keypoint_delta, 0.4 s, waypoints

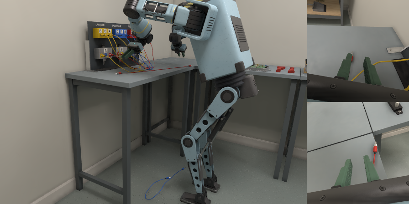R 228 161 1945, 34 65 69, 86 9 -51, 27. L -177 148 1551, -63 59 -51, -64 -2 77, 27. Base. Camera 1107, 1 28 96, 100 -3 0

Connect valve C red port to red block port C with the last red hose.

R504560525569488481553481460 L492569515520497467531495478 B500500500
